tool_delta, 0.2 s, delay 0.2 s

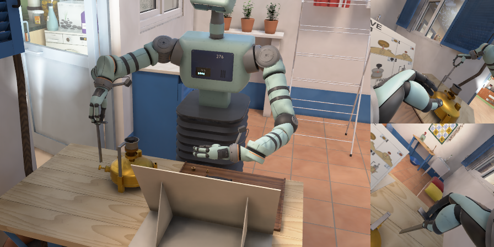R -287 525 1227, -1 100 -5, -37 -5 -93, 7, tips 13 27 105, 18 48 105, 4 47 106. L 65 612 1205, -70 20 68, 70 5 71, 17, tips 13 -24 105, 18 -54 105, 3 -54 105. Base. Camera 805, 1 39 92, 100 -3 0

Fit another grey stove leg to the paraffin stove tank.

R473430494504498533493t501511497i499494498m500494497 L500500500500500500501t500500500i500500500m500501500 B500500500
